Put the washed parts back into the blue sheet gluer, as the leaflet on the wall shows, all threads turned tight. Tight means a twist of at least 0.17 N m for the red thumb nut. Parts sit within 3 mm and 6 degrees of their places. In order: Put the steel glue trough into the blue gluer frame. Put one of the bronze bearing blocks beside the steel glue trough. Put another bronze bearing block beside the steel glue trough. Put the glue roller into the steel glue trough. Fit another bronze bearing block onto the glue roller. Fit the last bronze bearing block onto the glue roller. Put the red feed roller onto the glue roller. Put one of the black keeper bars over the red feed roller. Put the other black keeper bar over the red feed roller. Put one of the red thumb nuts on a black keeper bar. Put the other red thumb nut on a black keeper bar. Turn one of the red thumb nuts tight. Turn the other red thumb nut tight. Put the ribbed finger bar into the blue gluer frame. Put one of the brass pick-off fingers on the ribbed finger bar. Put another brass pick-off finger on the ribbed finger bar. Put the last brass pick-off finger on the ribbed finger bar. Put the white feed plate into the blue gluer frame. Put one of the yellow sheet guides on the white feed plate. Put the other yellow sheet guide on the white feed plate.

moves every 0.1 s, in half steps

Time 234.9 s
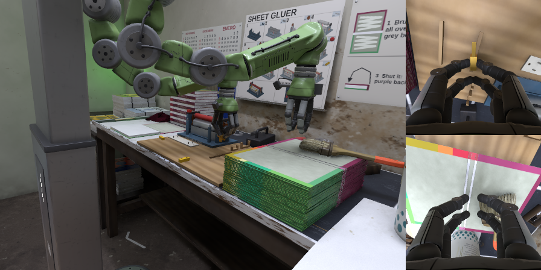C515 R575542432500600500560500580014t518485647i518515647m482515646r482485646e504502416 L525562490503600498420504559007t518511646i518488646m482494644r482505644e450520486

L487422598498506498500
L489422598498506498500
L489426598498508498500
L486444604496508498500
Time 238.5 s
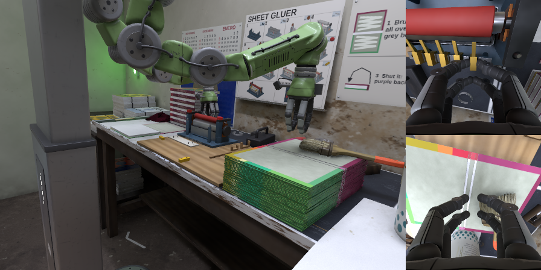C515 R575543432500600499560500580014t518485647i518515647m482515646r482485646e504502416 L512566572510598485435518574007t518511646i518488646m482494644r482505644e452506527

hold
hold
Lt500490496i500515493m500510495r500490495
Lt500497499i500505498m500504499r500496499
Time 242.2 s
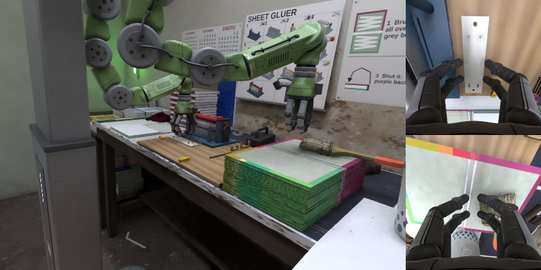C515 R575542432500600500560500580014t518485647i518515647m482515646r482485646e504502416 L480576530500600500423500436040t518528646i518472647m482472646r482528646e419533490

Le485470492
hold
Le489466493
Le489466493
Le489466493
Le489466493
Le489466493
Le489466493
Le489466493
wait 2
L502514500
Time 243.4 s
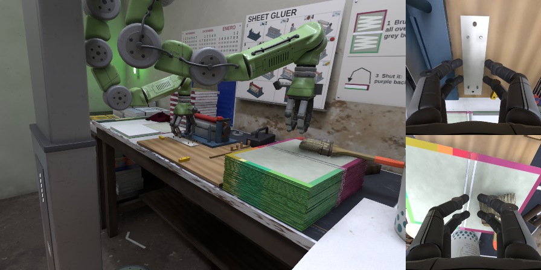C515 R575542432500600500560500580014t518485647i518515647m482515646r482485646e504502416 L480576530500600500423500436040t518528646i518472647m482472646r482528646e418533490

L502524500502498500500
L502528500
L502524500
L502516500
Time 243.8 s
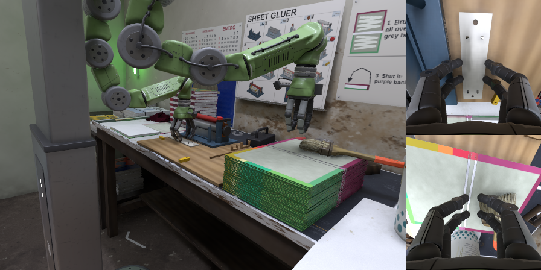C515 R575542432500600500560500580014t518485647i518515647m482515646r482485646e504502416 L480581530500600500424501435040t518528646i518472647m482472646r482528646e417534489

hold
hold
L502504500t500498500i500503500m500502500r500498500
Lt500495500i500505500m500505500r500496500
hold
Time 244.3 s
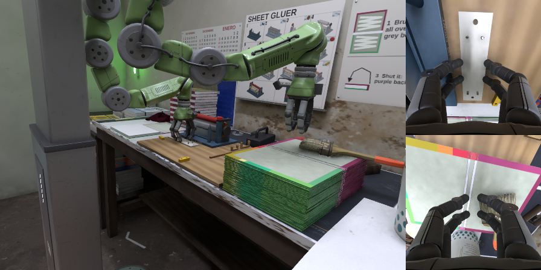C515 R575542432500600500560500580014t518485647i518515647m482515646r482485646e504502416 L480582530500600501424501435035t518525646i518474647m482474646r482527646e417534489

Lt500495500i500505500
Lt500496500i500505500m500500501r500496500
Lt500498499i500504499m500504499r500497499
Lt500493498i500511497m500511497r500490497
Lt500489496i500518494m500518494r500483495
Lt500487495i500520493m500520493r500481494
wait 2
R493510523500490500500t500495500i500504500m500504500r500496500 L502494500t500487496
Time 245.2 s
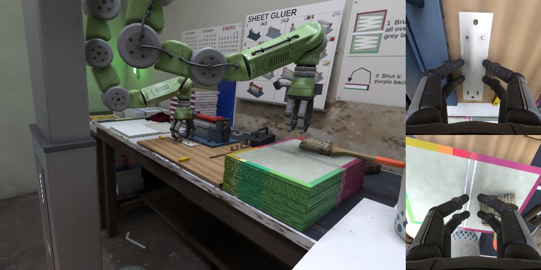C515 R575542432500600500560500580014t518485647i518515647m482515646r482485646e504502416 L480581530501600501424501435032t518524646i518475647m482475647r482526646e417534489

R480520551500478500500 L504480500500500500500
R465532584500464500500m500504500r500496500 L510448503
R457536599500454502500 L515424506
R445538587500454502500 L523408509500498500500
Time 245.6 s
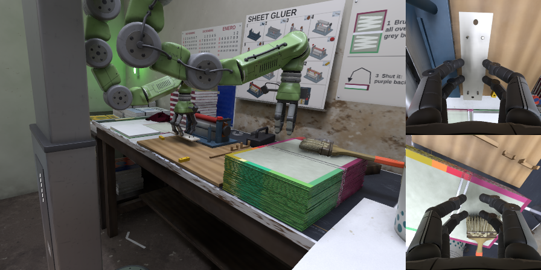C515 R568548447500600499540501592022t518480647i518519647m482519646r482481646e500506420 L481572531501600501424501435032t518524646i518475647m482475647r482526646e419532491

R439534563502460500500 L529406511
R425534547502462500500 L536404512500498500500
R404536537502456502500 L546404517500498500500
R385540531502450502500 L553414522500498500500
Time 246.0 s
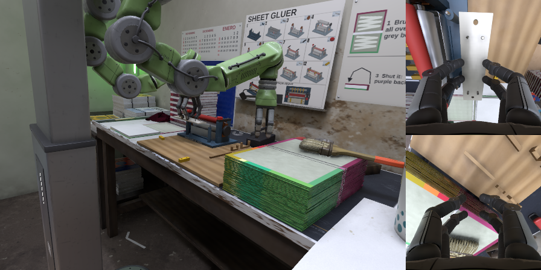C515 R552554458501600500512500599023t518480647i518519647m482519646r482481646e489510419 L488553534501600501425501434032t518524646i518475647m482475647r482526646e427520495

R379542532500448502500e421514461 L557440526500496500500
R379544536500448502500 L551480522
R379544536500448502500 L534526514
R379546532500448502500 L517554506
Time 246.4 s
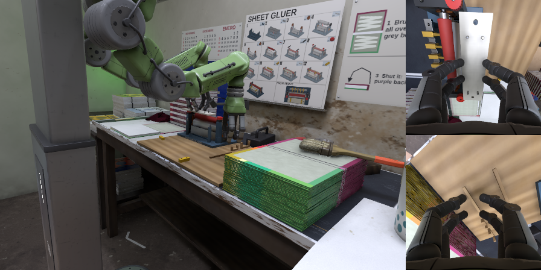C515 R527563465501600500475500597023t518480647i518519647m482519646r482481646e475514411 L497548538500600501426501433032t518524646i518475647m482475647r482526646e436513501

R376542522500448502500 L506556501
R375542512502448504500 L502540500
R379540499502450504500 L502522498
R395540494500458502500
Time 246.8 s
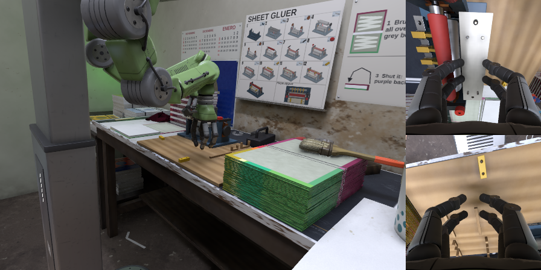C515 R501571468501600500442500581023t518480647i518519647m482519646r482481646e468516399 L497556538501600501426501433032t518524646i518475647m482475647r482526646e436519500

R431540494500470502500
R465536496500484502500 L504500502
R490522499 Le485468494
hold
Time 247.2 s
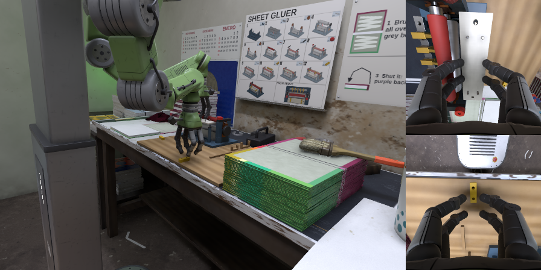C515 R491577467501600500431501572023t518480647i518519647m482519646r482481646e469518394 L498556538501600501426501433032t518524646i518475647m482475647r482526646e436520500

Le485468492
R502500500 Le485468492
hold
hold
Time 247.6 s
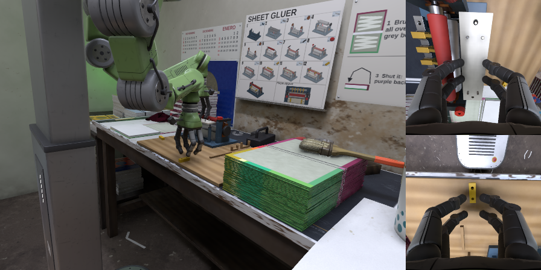C515 R491577467500600500431500572023t518480647i518519647m482519646r482481646e469518394 L497556538501600501426501433032t518524646i518475647m482475647r482526646e436520500

L504508500
L504514500
L502518500502500498500
L502516498506500495500e485512490
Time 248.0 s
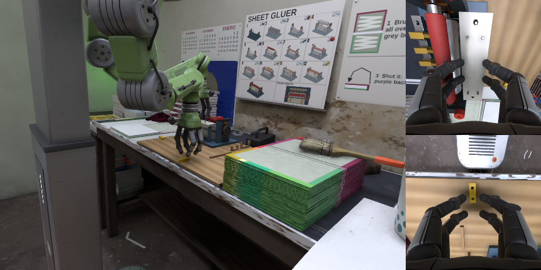C515 R491577467500600500431500572023t518480647i518519647m482519646r482481646e469518394 L498558538502600501426502433032t518524646i518475647m482475647r482526646e435521500

L500514496509500491500e472516483
L500512496511500487500e464518480
L500508496509500491500e472514485
Le485506494
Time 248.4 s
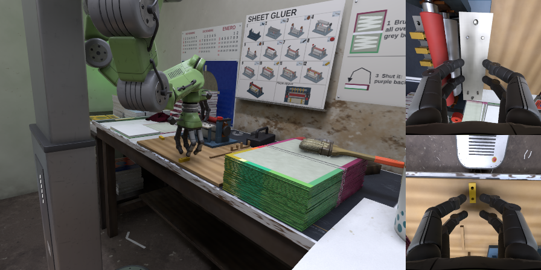C515 R491577467500600500431500572023t518480647i518519647m482519646r482481646e469518394 L497560538509599508426512433032t518524646i518475647m482475647r482526646e430524496

L502502500
hold
R504504500 Li500519493m500519493
R502514498 Lt500491497i500514495m500514495r500486496
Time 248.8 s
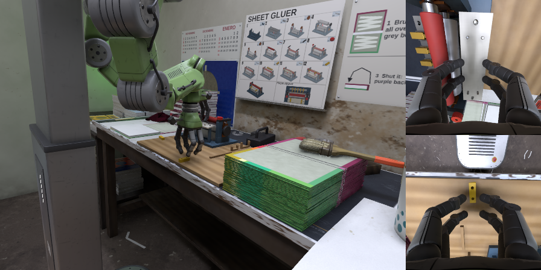C515 R491577467500600500431500572023t518480647i518519647m482519646r482481646e469518394 L497560538509599508426512433032t518524646i518475647m482475647r482526646e430524496

R502524496500500502500 Lt500499499i500504498m500504498r500495499
R502530498 Lt500504500i500497500m500497500r500501500
R502526498 Lt500505500i500496500m500496500r500502500
R502516500 Li500495500r500503500
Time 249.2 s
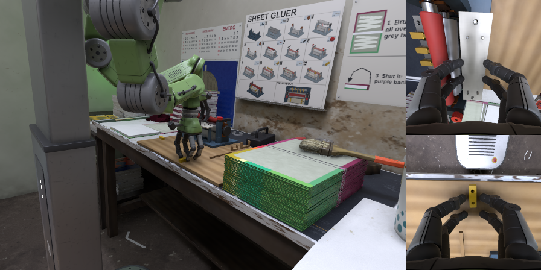C515 R491582467499600500431500572023t518480647i518519647m482519646r482481646e468519393 L497560538509599508426512433037t518526646i518474646m482474646r482527646e430524496

Li500497500
Li500499500m500499500
hold
Lr500499500
Rt500501499
Ri500501499
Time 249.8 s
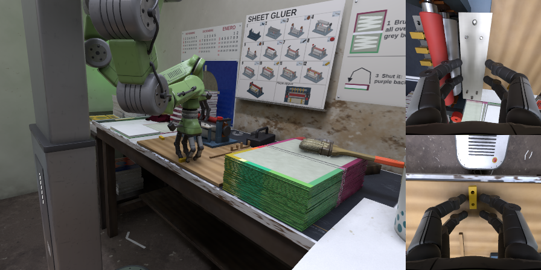C515 R491583467500600500431500572022t518481646i518519646m482519646r482480646e468520394 L497560538509599508426512433041t518528646i518471646m482471646r482528646e430524496

hold
Ri500501500
hold
Rt500501500i500499500m500498500r500502500
Rt500504500i500496500m500495500r500504500
hold
Ri500496500m500495500r500505500
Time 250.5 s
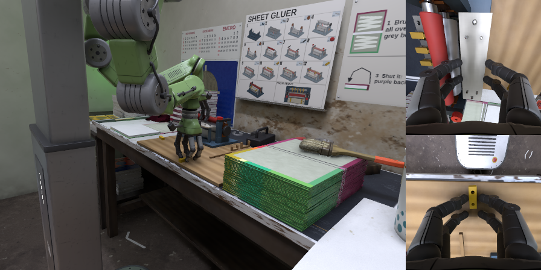C515 R491583467500600500431500572016t518484646i518517646m482515646r482483646e468520394 L497560538509599508426512433041t518529646i518472646m482471646r482528646e430524496

Rt500503500i500496500m500495500r500505500
Rt500503500i500496500m500495500r500505500 Li500500501
Rt500504501i500496500r500505500
Rt500499500i500499499m500499499r500502499
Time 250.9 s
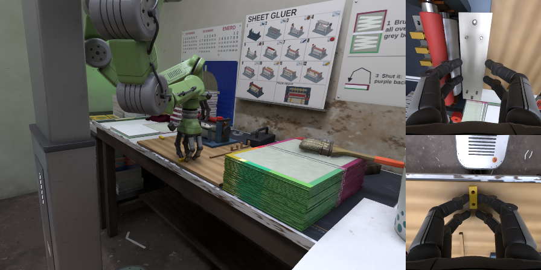C515 R491583467500600500431500572011t518487647i518514647m482511646r482487647e468520393 L497560538509599508426512433041t518529646i518472647m482471646r482528646e430524496

Rt500504498i500492497m500493497r500507497
Rt500510495i500485493m500486493r500514493
Rt500513494i500481492m500483492r500517492
Rr500513494
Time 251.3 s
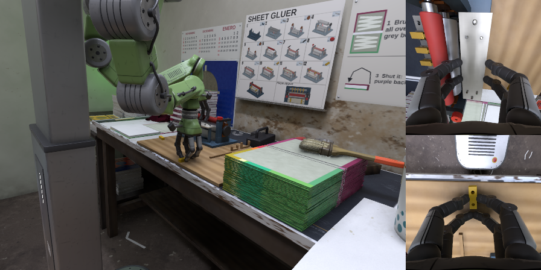C515 R491583467499600500431500572009t518487646i518512646m482504643r482493644e468520394 L497560538509599508426512433041t518529646i518472647m482471646r482528646e430524496

Rt500513494r500513494 Li500500499
hold
hold
R504490500 L504478500t500496500i500505500m500505500r500495500
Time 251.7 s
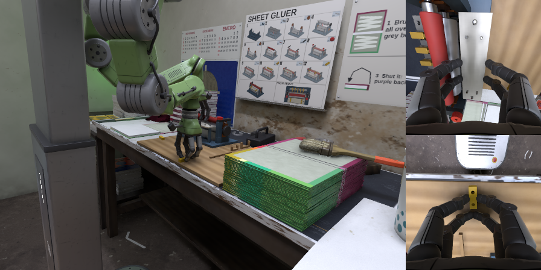C515 R491583467499600500431500572008t518488646i518512646m482504643r482493644e468520394 L497560538508599508426512433040t518528646i518472646m482471646r482528646e430524496

R504476504500494502500 L502454500500502500500
R508468521500468502500 L498446500500510500500t500496500
R512470539500438500500 L492460499500524500500t500496500i500505500m500505500r500496500
R514470553500416500500 L480486498498556502500t500496500i500504500m500505500r500496500
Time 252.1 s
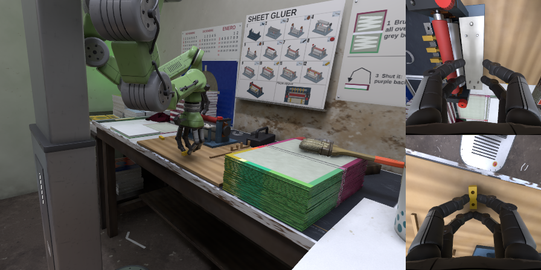C515 R492576472499600500413499549008t518488646i518512646m482504643r482493644e470518398 L496551537510599507419512443029t518523646i518478647m482477646r482523646e430520497

R517470560500406500500 L468508498498586504500t500496500r500496500
R517470562500404500500 L457522497499604506500t500496499i500507498m500507498r500493498
R517470560502402500500e519472560 L455524495500612504500t500499500i500501500m500501500r500499500e477496493
R517468560502402500500 L455524493500616504500t500497500i500506499m500505499r500495499
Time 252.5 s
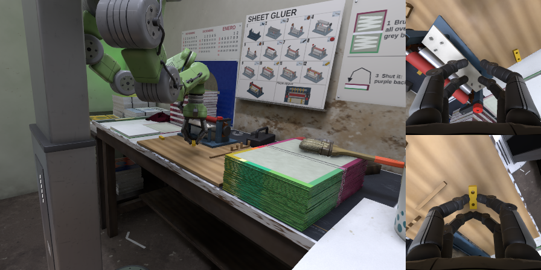C515 R495570485499600500401499483008t518488646i518512646m482504643r482493644e474515410 L486554536509600499401509512021t518520646i518482646m482482646r482518646e424519495

R519468560502402500500 L455526493500616504500t500492498i500511497m500511497r500489497
R519470560500402498500 L455530493503614506500t500500501i500498501m500498501r500502501
R517470560500402500500 L455530495502614504500
R517470560502404500500 L457532493502614504500i500492502
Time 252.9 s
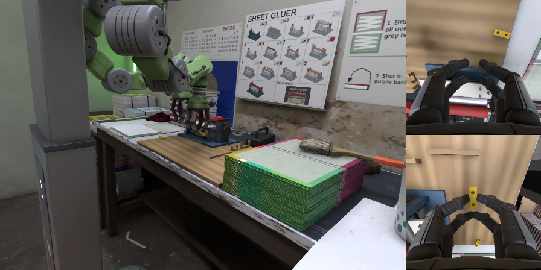C515 R498564497499600499434499425008t518488646i518512646m482504643r482493644e477509423 L476560535504600495440506580019t518518647i518483646m482483646r482518646e418517491

R519468560502404500500 L455534495504614504500t500502500
R519468560502402500500 L457536493504614502500
R519470560502402500500 L455536493504616502500
R517474559502402500500 L455536493504616500500
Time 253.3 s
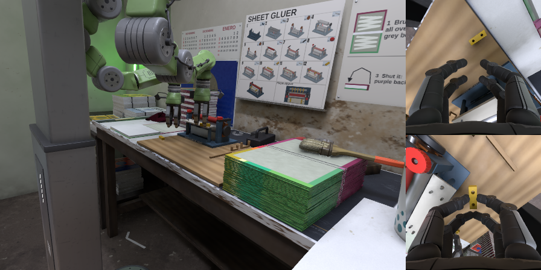C515 R501557510500600499497499400008t518488646i518512646m482504643r482493644e481502435 L467567534500600497517503599023t518519646i518481647m482481647r482519647e411516486

R517478560502402500500 L455534493504614500500
R517484559502404500500 L457534493504610498500
R516492555502410500500 L459534495504604498500
R512504539502434500500 L471534495504574498500
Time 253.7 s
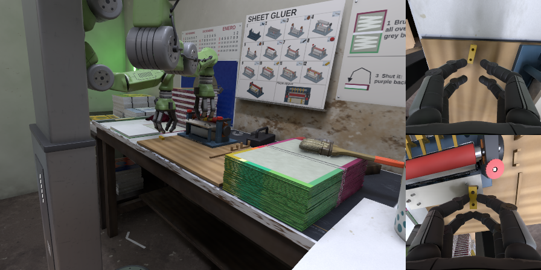C515 R504554521500600500558500418008t518488646i518512646m482504643r482493644e484496446 L458574533500600499579500561023t518519646i518481647m482481647r482519647e404515480

R509516523502462500500 L486534498502542500500
R505516509502484500500 L496522498
L502508500500506500500
Le498478496
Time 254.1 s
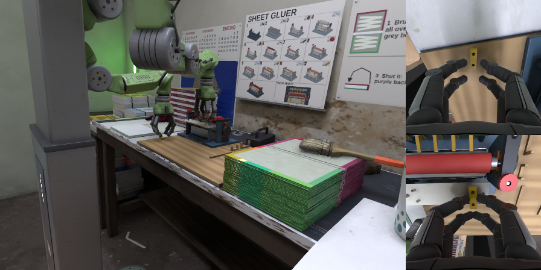C515 R504556523500600500567500426008t518488646i518512646m482504643r482493644e484496449 L456578533501600500586500551023t518519646i518481647m482481647r482519647e403515478

hold
hold
hold
hold
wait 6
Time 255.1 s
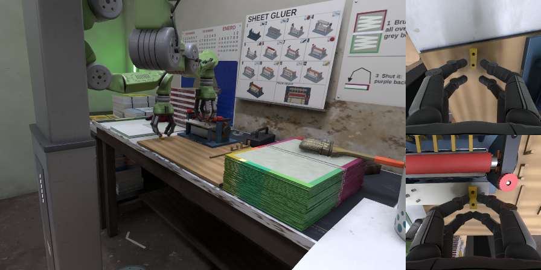C515 R504556523501600501567500425008t518488646i518512646m482504643r482493644e484496449 L456577533501600500586500551023t518519646i518481647m482481647r482519647e403514478

hold
R502508498
R502514496
R502518496
R502518498
